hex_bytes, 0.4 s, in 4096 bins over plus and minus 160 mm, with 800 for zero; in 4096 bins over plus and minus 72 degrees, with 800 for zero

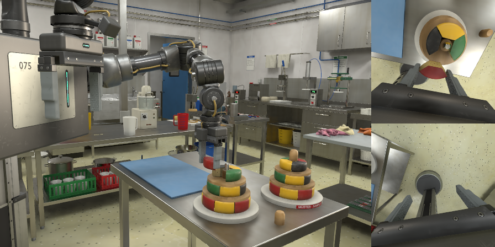R -192 57 522, 0 100 0, -29 0 -96, 110. L 81 270 931, 0 100 0, 56 1 -83, 63. Base. Camera 439, 0 15 99, 100 -2 0

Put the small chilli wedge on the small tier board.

80080080080080080000086488080A800800800736800800800
